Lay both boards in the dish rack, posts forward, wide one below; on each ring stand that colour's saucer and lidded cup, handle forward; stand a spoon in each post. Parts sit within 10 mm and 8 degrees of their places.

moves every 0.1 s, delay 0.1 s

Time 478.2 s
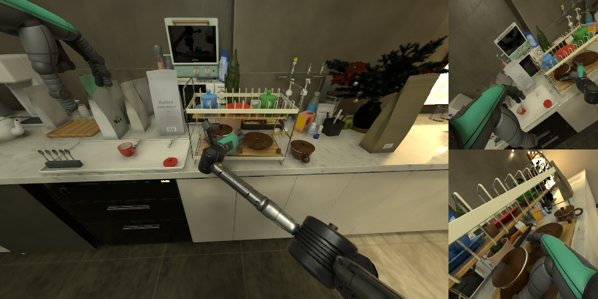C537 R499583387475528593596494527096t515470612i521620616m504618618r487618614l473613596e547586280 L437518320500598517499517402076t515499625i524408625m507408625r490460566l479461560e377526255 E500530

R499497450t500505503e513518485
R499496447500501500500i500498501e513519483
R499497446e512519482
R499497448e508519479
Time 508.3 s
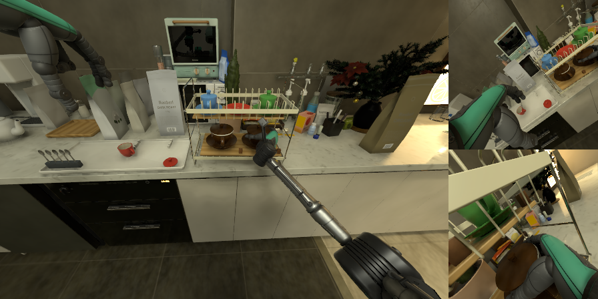C537 R540588398467531589593495536096t515484621i522610622m503605626r487605621l473602603e571590274 L437519320500598517499517402076t515499625i524408625m507408625r490460566l479461560e377526255 E500530

Rt499492494i499507495m501511493l500510493
Rt499498498i500502499r500506496l499507494
Rt499501500l499504497
Rt501501500
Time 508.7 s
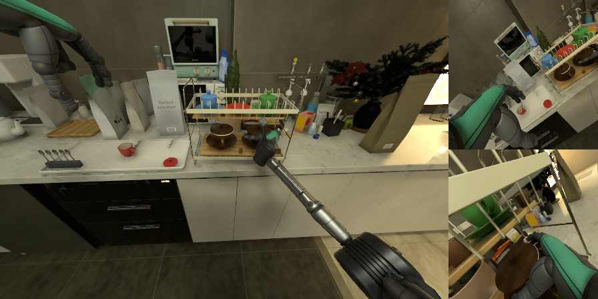C537 R540587398467531589593496536096t516474615i521619616m504618618r487618615l472615594e571590274 L437519320500598518499518402076t515499625i524408625m507408625r490460566l479461560e377526255 E500530

Rt501501499
Rt501500499l500499501
Rt500499499
hold
Rt498496499
Rt498497499
hold
Rt500499500
hold
R500501500t501501500
Rt500502501
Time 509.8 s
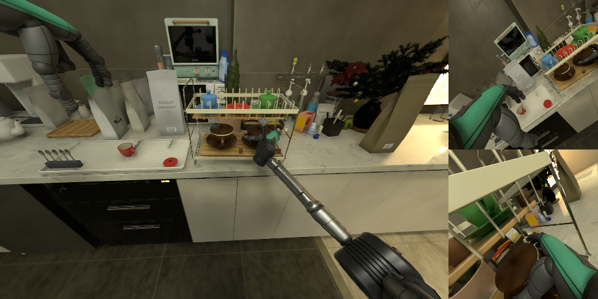C537 R540588398467532589593496536096t515473615i521618617m504618618r487619614l472615594e571590274 L437519320500598517499517402076t515499625i524408625m507408625r490460566l479461560e377526255 E500530

R500500500
hold
hold
R500495489500503500500t499501500
R499491477500506500500
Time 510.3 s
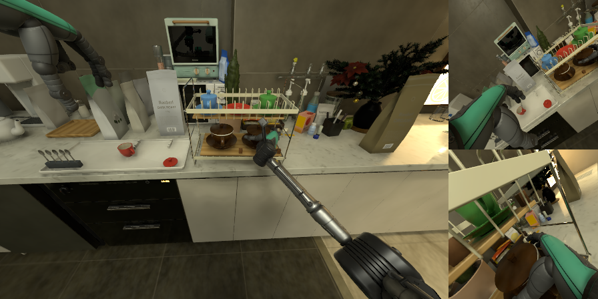C537 R540588398468532589593496536096t515475616i521618617m504618618r487619614l472615594e571590274 L437519320500598517499517402076t515499625i524408625m507408625r490460566l479461560e377526255 E500530

R498489468500507500500
R498488465500507500500
R498491459500506500500e508511482
R499493454e513512478
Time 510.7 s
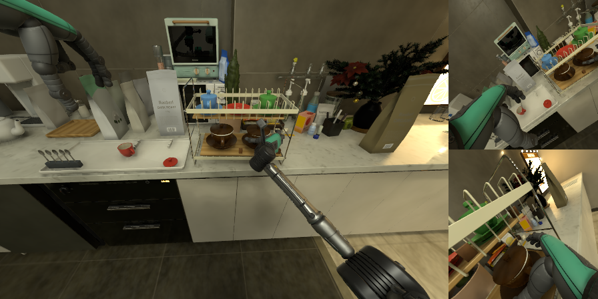C537 R540583386476532592596496527096t515476616i521618617m504618618r487619614l472615594e571594269 L437519320500598517499517402076t515499625i524408625m507408625r490460566l479461560e377526255 E500530

R500496449e516513473
R500497447e516513470
R499497447e516511470
R499497449e514508471
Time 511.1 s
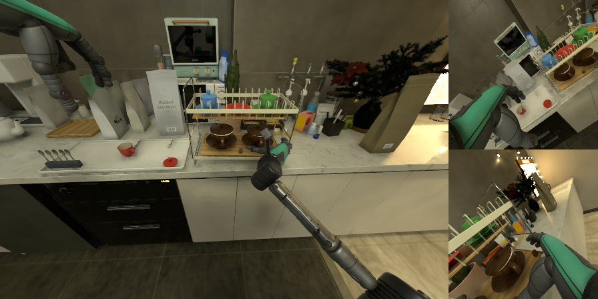C537 R540582365478532592597496525096t515476616i521618617m504618618r487619614l472615594e577599259 L437518320500598517499517402076t515499625i524408625m507408625r490460566l479461560e377527255 E500530

R499498459t501499500e512506477
R500498470e508503483
R500499484e504502491
Re501500497
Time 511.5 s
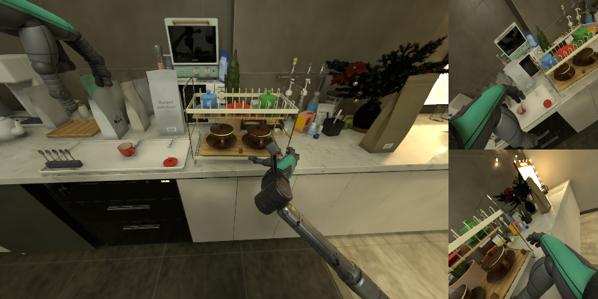C537 R539581350478532592597496525096t515475616i521618617m504618618r487619614l472615594e582602249 L437518320500598517499517402076t515499625i524408625m507408625r490460566l479461560e377527255 E500530

hold
hold
hold
R500498499498498496500
R501496497495495492500
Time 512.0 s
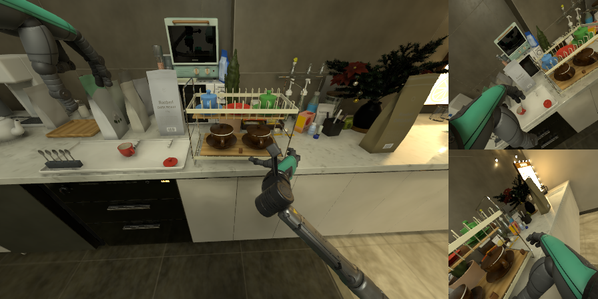C537 R539581350478532592597496525096t515475616i521618617m504618618r487619614l472615594e582602248 L437518320500598517499517402076t515499625i524408625m507408625r490460566l479461560e377526255 E500530

R502494496492493489500
R502492496490491487500
R502491496489490486500
R502492496489490485500e517486509
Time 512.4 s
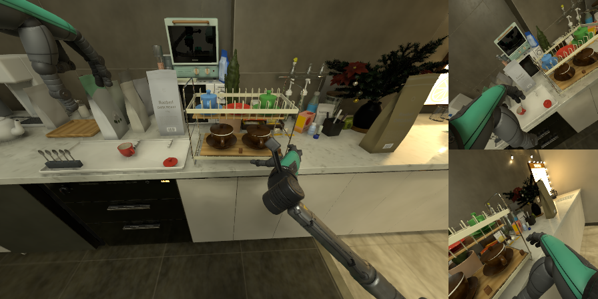C537 R540579348475546585592484536096t516475616i521618617m504618618r487619614l472615594e586600249 L437518320500598518499518402076t515499625i524408625m507408625r490460566l479461560e377526255 E500530

R501492497489490485500
R501492498489490485500
R501492500489490486500
R501492500489490486500
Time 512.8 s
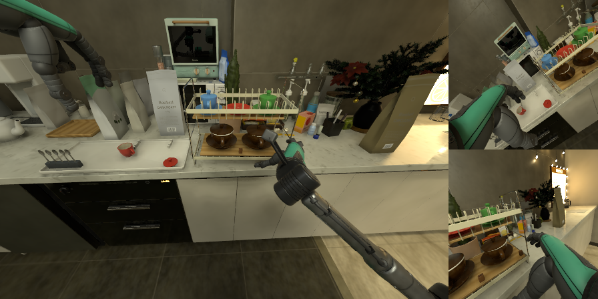C537 R540577347475563573581473551096t516475616i521618617m504618618r487619614l472615594e592594254 L437519320500598518499518402076t515499625i524408625m507408625r490460566l479461560e377526255 E500530

R501492499489490486500
R501492498489490486500
R501492496490490486500
R501492494489490485500e508483513
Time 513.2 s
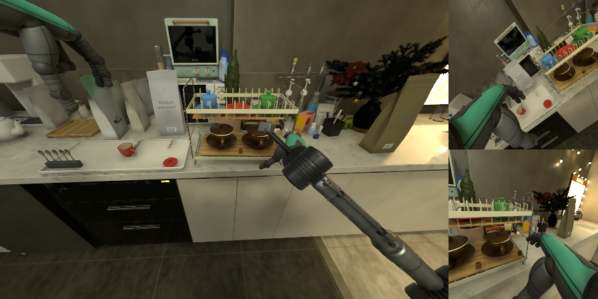C537 R541574346480580557565467568096t516475616i521618617m504618618r487619614l472615594e595588260 L437519320500598517499517402076t515499625i524408625m507408625r490460566l479461560e377527255 E500530

R501492493489490485500e507483514
R502491493489490486500
R503490492489490486500
R504486491490489486500
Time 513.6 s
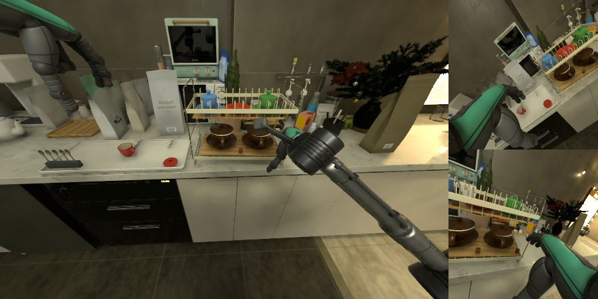C537 R542571342491590542548467581096t516475616i521618617m504618618r487619614l472615594e597581265 L437519320500598517499517402076t515499625i524408625m507408625r490460566l479461560e377526255 E500530

R505482489490488486500
R507476486490488487500
R512466483490488489500e507474513
R516457481491488491500e516462510
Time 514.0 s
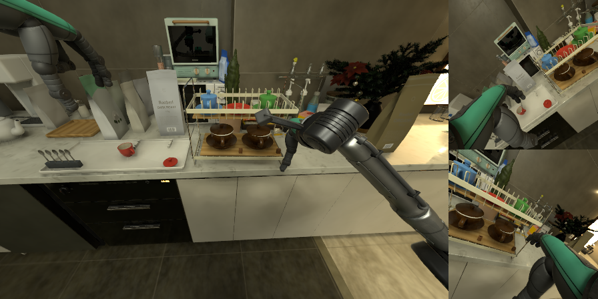C537 R544564337501595530530471591096t516475616i521618617m504618618r487619614l472615594e599576269 L437518320500598518499518402076t515499625i524408625m507408625r490460566l479461560e377526255 E500530

R519451479493489494500e524452504
R520448478495491497500e528448496
R521448478496492500500e527449489
R521447479497492501500e525452484
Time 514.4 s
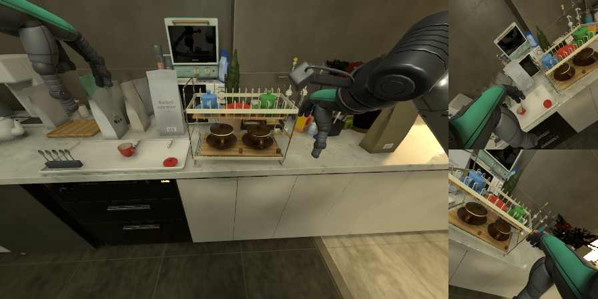C537 R552545329504597522515478596096t516475616i521618617m504618618r487619614l472615594e607559271 L437519320500598517499517402076t515499625i524408625m507408625r490460566l479461560e377527255 E500530

R521448479497492501500e521455481
R519450480498492501500e517460480
R516459483498494501500e512469483
R512471487498495500500e507478488
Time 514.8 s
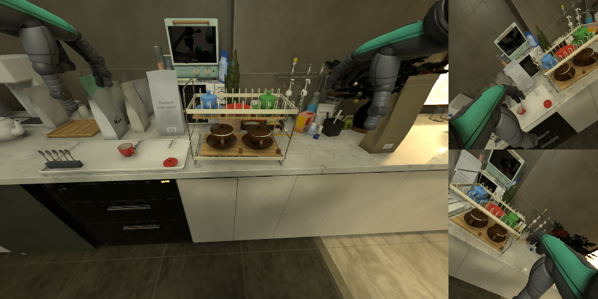C537 R560524321501598519504481598096t516475616i521618617m504618618r487619614l472615594e615540264 L437519320500598518499518402076t515499625i524408625m507408625r490460566l479461560e377526255 E500530

R506483493e503489495
Re501495498
hold
R500500501
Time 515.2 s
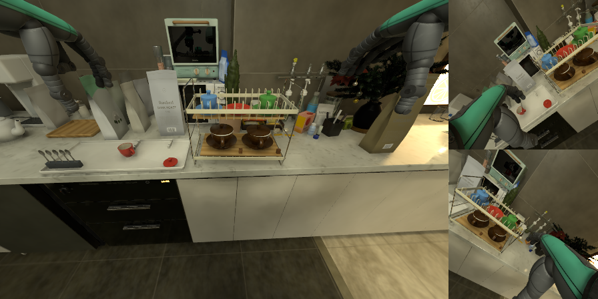C537 R562519318501598518501482598096t516475616i521618617m504618618r487619614l472615594e617534261 L437519320500598517499517402076t515499625i524408625m507408625r490460566l479461560e377527255 E500530

hold
hold
hold
B501504500
B503511501
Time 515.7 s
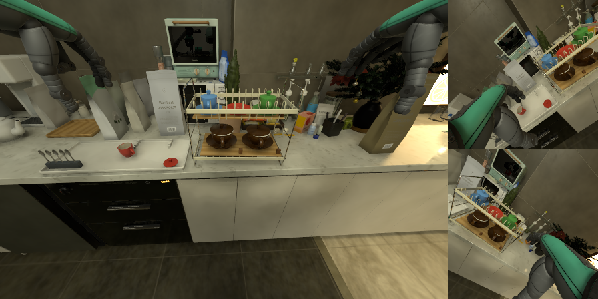C537 R562519318501598518501482598096t516475616i521618617m504618618r487619614l472615594e617534261 L437519320500598518499518402076t515499625i524408625m507408625r490460566l479461560e377527255 E500530

B506521501
R495499501500500500500 B509529502
B511537502
B513544503
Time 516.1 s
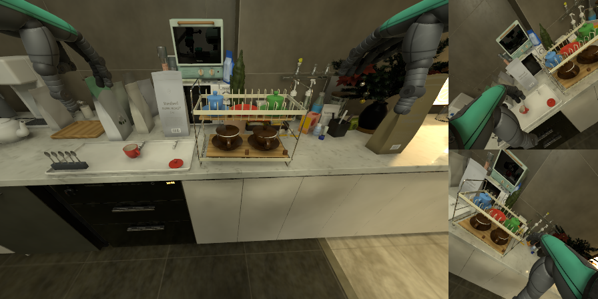C537 R562519318500598518501482598096t516475616i521618617m504618618r487619614l472615594e618534260 L437518320500598518499518402076t515499625i524408625m507408625r490460566l479461560e378527254 E500530

B515551503
B518557503
B519563503
B520567504
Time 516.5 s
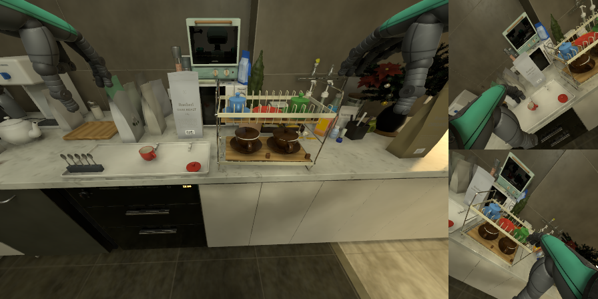C537 R562519318500598518501482598096t516475616i521618617m504618618r487619614l472615594e620534260 L437518320500598518499518402076t515499625i524408625m507408625r490460566l479461560e379527254 E500530

B520570504
B521572504
B522573504
B522573504
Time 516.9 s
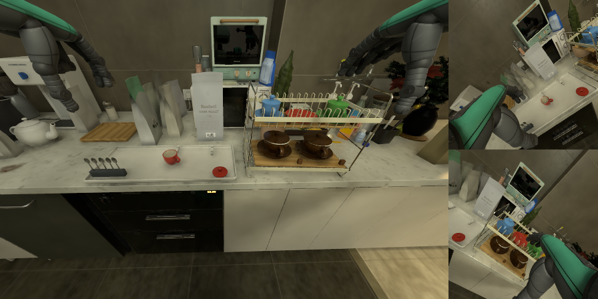C537 R562519318501598518501482598096t516475616i521618617m504618618r487619614l472615594e617534261 L437519320500598518499518402076t515499625i524408625m507408625r490460566l479461560e377527255 E500530

B522572504
B521570504
B520567504
B518563504
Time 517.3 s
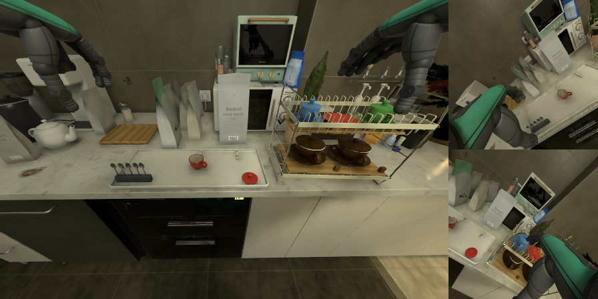C537 R562519318501598518501482598096t516475616i521618617m504618618r487619614l472615594e621534259 L437519320500598517499517402076t515499625i524408625m507408625r490460566l479461560e381527253 E500530

B517558503
R502500499 B515551503
B514544502
B511537502
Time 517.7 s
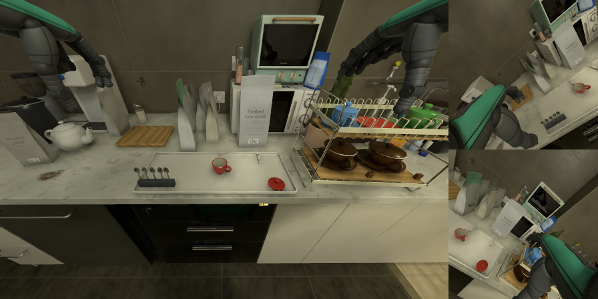C537 R562519318501598518501482598096t516475616i521618617m504618618r487619614l472615594e620534260 L437519320500598517499517402076t515499625i524408625m507408625r490460566l479461560e380527254 E500530

B509530502
B506522502
B504513501
hold
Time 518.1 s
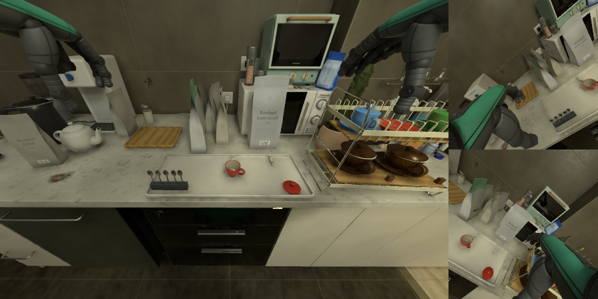C537 R562519318501598518501482598096t516475616i521618617m504618618r487619614l472615594e619534260 L437519320500598517499517402076t515499625i524408625m507408625r490460566l479461560e378527254 E500530

hold
hold
hold
hold
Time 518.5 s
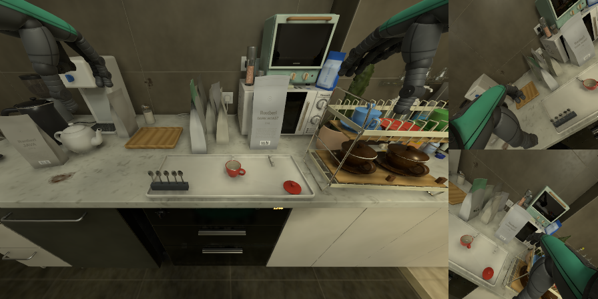C537 R562519318500598518501482598096t516475616i521618617m504618618r487619614l472615594e617534261 L437519320500598518499518402076t515499625i524408625m507408625r490460566l479461560e376527255 E500530

hold
hold
hold
hold
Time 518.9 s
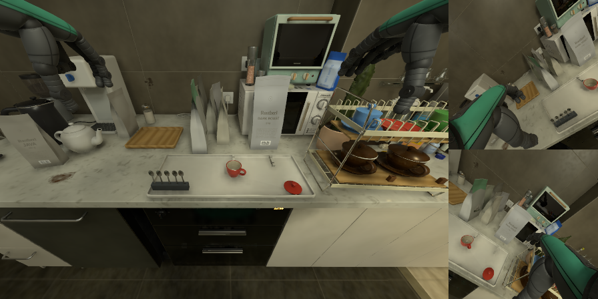C537 R562519318501598518501482598096t516475616i521618617m504618618r487619614l472615594e618534261 L437519320500598517499517402076t515499625i524408625m507408625r490460566l479461560e377527254 E500530

hold
hold
Rt500501501i500499501
Rt500504503i501495504m500497502r500485504l500497502
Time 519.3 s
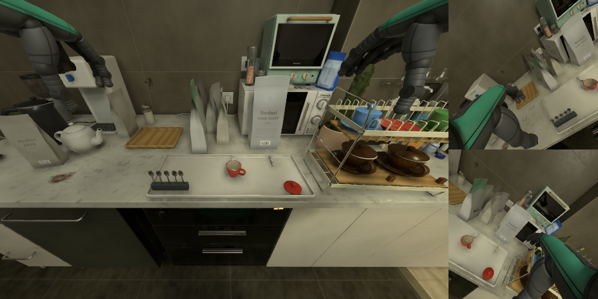C537 R562519318501598518501482598096t515475616i521618617m504618618r487619614l472615594e617534261 L437519320500598517499517402076t515499625i524408625m507408625r490460566l479461560e377527255 E500530

Rt500508505i502491506m501493505r500446497l501472512
Rt501510505i502489506m502490506r502428472l505436501
Rt502508504m502491505r503445454l507431471
Rt500505503r502477458l505458457
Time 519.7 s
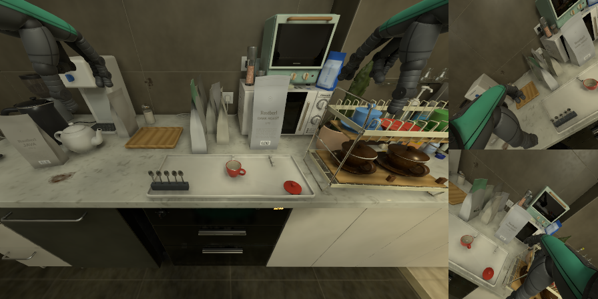C537 R562519318501598518501482598096t516484621i523608623m506610623r488551599l475564603e617534261 L437519320500598517499517402076t515499625i524408625m507408625r490460566l479461560e377527255 E500530

Rr501495479l502489467
hold
R500501500t499503501i500495501m500498500r500500497l501500495
R500513504t499508501i500489501m500492500e506501489
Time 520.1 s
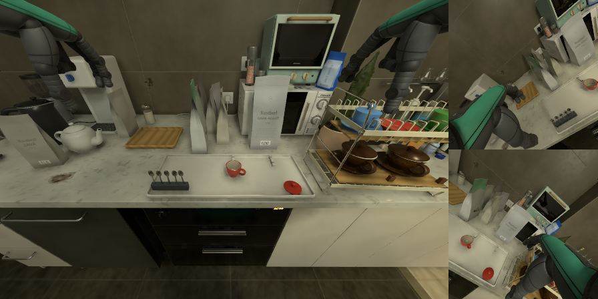C537 R562519318501598518501482598096t516488623i523604624m506606625r490540567l479539561e617534261 L437519320500598517499517402076t515499625i524408625m507408625r490460566l479461560e377527255 E500530

R501528509t499513501i500485501m500487500e512506479
R502544513t500512500i500487500m500487500e513510474
R502553516t500512500i500488500m500488500
R501557518t500513500i500488500m500488500
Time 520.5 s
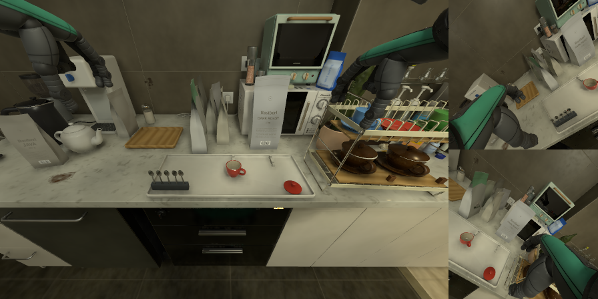C537 R562531322501598517501483598074t515502624i523588625m506592625r490540566l479539560e621536254 L437519320500598517499517402076t515499625i524408625m507408625r490460566l479461560e377527255 E500530

R501558518t500514500i500488500m500488500
R501558517t500512500i500488500m500488500
R501558517t500510500i500495500m500488500
R501557517500501501500t500508500i500495500m500495500
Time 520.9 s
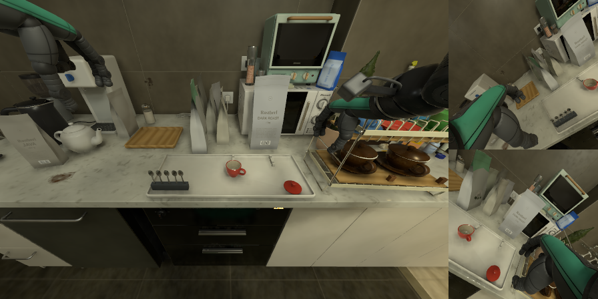C537 R563555329501598517501483598042t515517624i523573625m506577625r490540566l479539560e624541246 L437518320500598518499518402076t515499625i524408625m507408625r490460566l479461560e377526255 E500530

R501557518t500502500m500495500
R502557518t500503500
R501557518t501506499i500497499m500496499l500500499
R501548515t500501500i500499500m500499500
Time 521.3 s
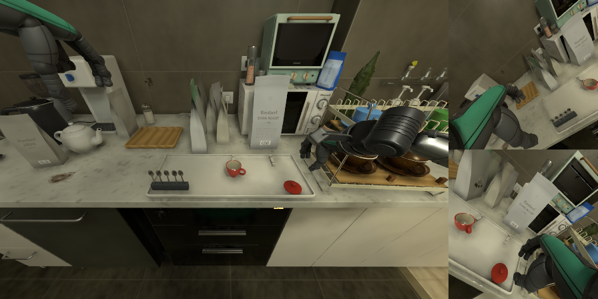C537 R563578336500599517502483599032t515523624i523570625m506570625r490540566l479539560e624546244 L437518320500598518499518402076t515499625i524408625m507408625r490460566l479461560e377526255 E500530

R500536511t500504500i500498500m500498500
R501520506t500499501i500501501m500500501
Rt500499500i500501500
Rm500501500l500500501
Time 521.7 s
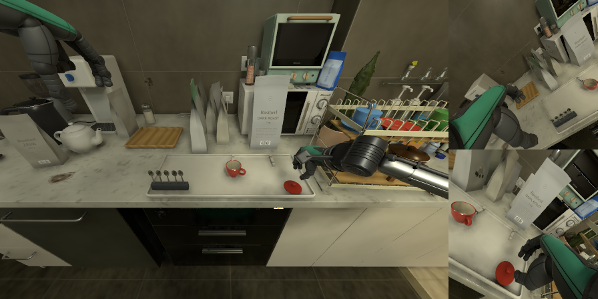C537 R563591340500599517502483599028t515526625i523569626m506569625r490540566l479539559e623551245 L437518320500598517499517402076t515499625i524408625m507408625r490460566l479461560e377526254 E500530

R500499500
hold
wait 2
R501513505
R503527509
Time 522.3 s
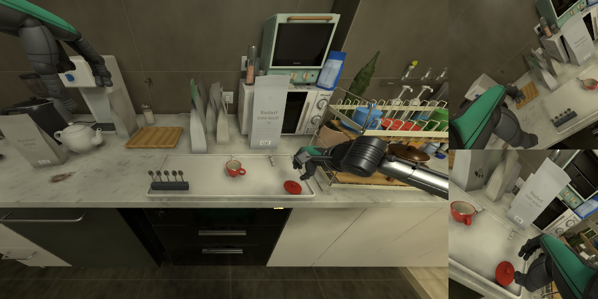C537 R563591340500599517502483598030t515524624i523569625m506569625r490540566l478539560e623551245 L437518320500598517499517402076t515499625i524408625m507408625r490460566l479461560e377526255 E500530

R503538511500500499500
R503537509
R502532505
R501523502
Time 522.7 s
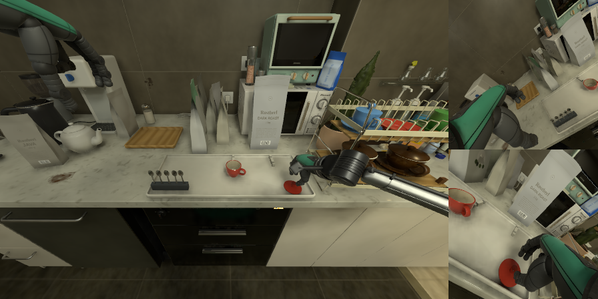C537 R564604343501599517502483599030t515524624i523569625m506569625r490540566l478539560e621556247 L437519320500598517499517402076t515499625i524408625m507408625r490460566l479461560e377526254 E500530

R500513500
hold
hold
hold
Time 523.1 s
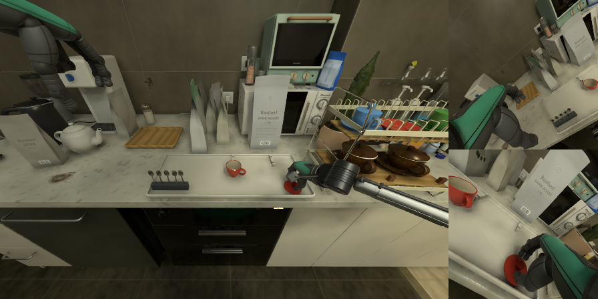C537 R565610344501598517502483598030t515524624i523569625m506569625r490540566l478539560e621558247 L437518320500598518499518402076t515499625i524408625m507408625r490460566l479461560e377526255 E500530

Rt500504500i500496500m500495500
hold
Rt500504500i500496500m500495500
Rt500504500i500495500m500495500
Rt500504500m500495500
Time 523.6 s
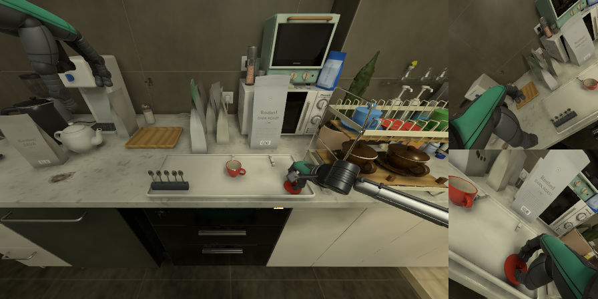C537 R565610344501598517502483598021t515528624i523565625m506564625r490540566l478539560e621558247 L437518320500598518499518402076t515499625i524408625m507408625r490460566l479461560e377526255 E500530

Rt500504500i500495500m500495500
Rt500504500i500495500m500495500
Rt500504500i500495500m500499500
Rt500499500i500495500
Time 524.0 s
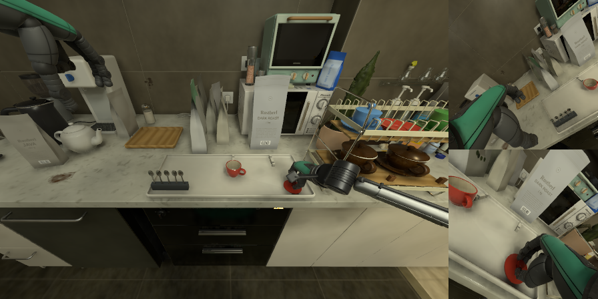C537 R565610344501598517502483598013t515531625i524559626m506559626r490540566l478539560e621558247 L437518320500598518499518402076t515499625i524408625m507408625r490460566l479461560e377526255 E500530

Rt500507498i500497499m500496498l501500499
Rt501514496i499495498m499492497r500500497l501500497
hold
Rt501514496i499494498m500493497r500500497l501500497
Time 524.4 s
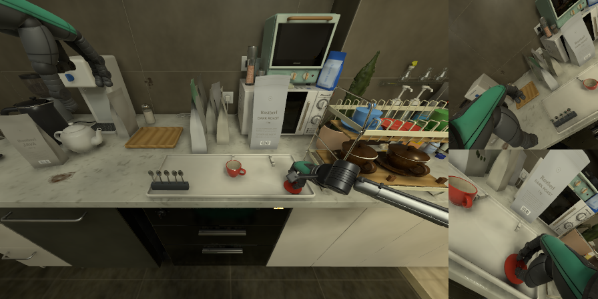C537 R565610344501598517502483598011t515532624i524558626m506558625r490540564l479539558e621558247 L437518320500598517499517402076t515499625i524408625m507408625r490460566l479461560e377526255 E500530

Rr500500497l501501497
hold
Rr500500497l500500498
Rr500501497l500500498
hold
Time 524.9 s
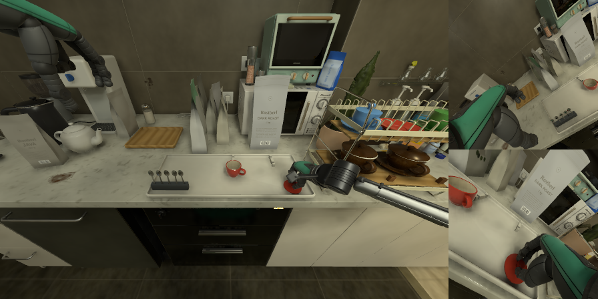C537 R565610344501598517502483598010t516533624i524557626m507558625r490540560l479539554e621558247 L437518320500598518499518402076t515499625i524408625m507408625r490460566l479461560e377526255 E500530

Rr500501498l500501498
R500498500
R500486499
R499472500r500501499l500501499
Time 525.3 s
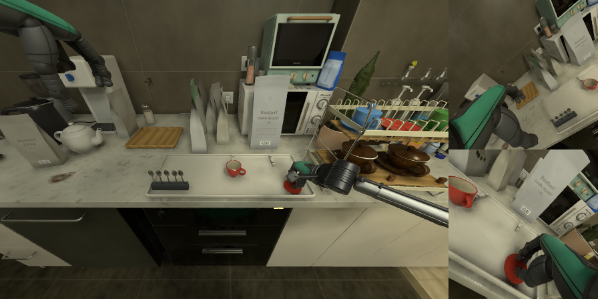C537 R565610344501599517502483599010t516533624i524557625m507558625r490541558l478540552e621558247 L437518320500598517499517402076t515499625i524408625m507408625r490460566l479461560e377526255 E500530

R496461501500500501500t501514496m499492497
R490458504500499501500r500501499l500501499e498491510
R477463511500497500500t501516495i498493497r500501499
R464473517500494500500t501518494i498492497m499491496
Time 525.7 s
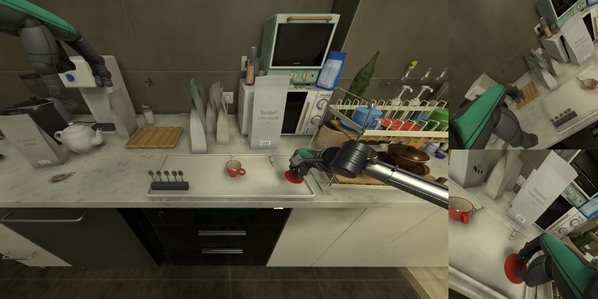C537 R562595345500598517501483598010t516533624i524557625m506558626r490542557l478542551e621555249 L437519320500598518499518402076t515499625i524408625m507408625r490460566l479461560e377527255 E500530

R455482521499493500500t502519493m499490495r499501499
R453484523500493500500i498492497
R452485523500493500500
R452485522501492500500e468503537
